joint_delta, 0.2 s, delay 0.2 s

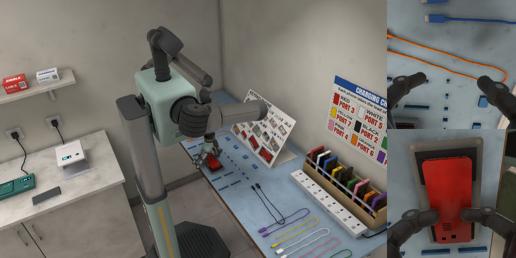R joints 75 -5 -117 109 -69 -22 23, 263 50 885, -1 0 -100, -100 0 1, 23, tips 0 -23 128, 23 99 133, 0 18 129, -23 100 132. L joints 88 59 -122 120 -61 -17 -33, 379 299 924, 0 0 -100, 100 -1 0, 64, tips 0 42 140, 23 -103 129, 0 -39 141, -23 -103 129. Torso joints 882. Base. Camera -286 -1141 2066, 29 75 -59, 90 -43 -10

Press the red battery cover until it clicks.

R492499492488509494489504t500500500i500505496m500504501r500504496 L500500500500500500499501t500499499i500500500m500500500r500500500 B500500500
